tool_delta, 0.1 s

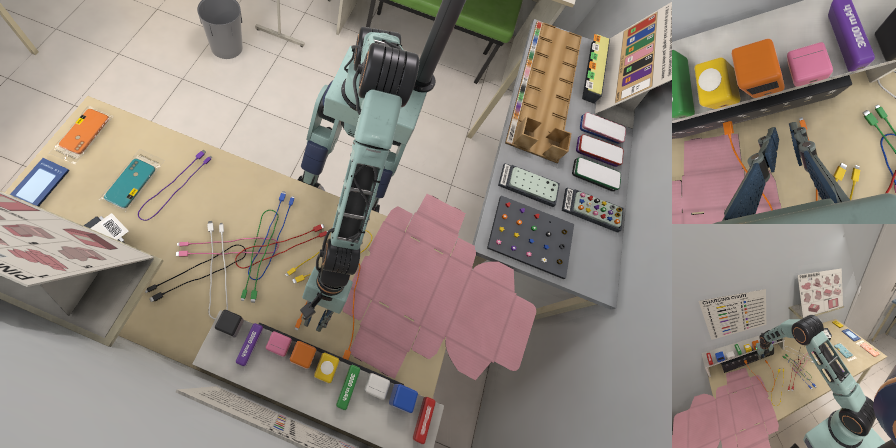R 45 1003 139, -14 93 -33, -93 -1 37, 22. Base. Camera 1105, 9 92 38, 100 -10 0

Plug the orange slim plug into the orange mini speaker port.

R487536525501500498500 B500500500
